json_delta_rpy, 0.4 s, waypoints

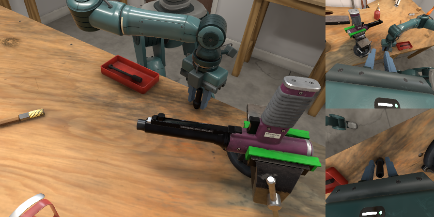R 469 -232 25, 0 0 -100, 95 32 0, 32. L 538 -12 320, 5 -84 -54, -100 -5 -1, 24. Base. Camera 869 -603 514, -60 39 -70, 49 87 6

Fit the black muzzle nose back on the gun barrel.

{"right": {"position": {"x": -0.2, "y": -0.1, "z": 0.6}, "rotation": {"roll": 0.3, "pitch": 0.0, "yaw": -0.5}, "grip": 0.00}, "left": {"position": {"x": -0.1, "y": 0.0, "z": 0.0}}}
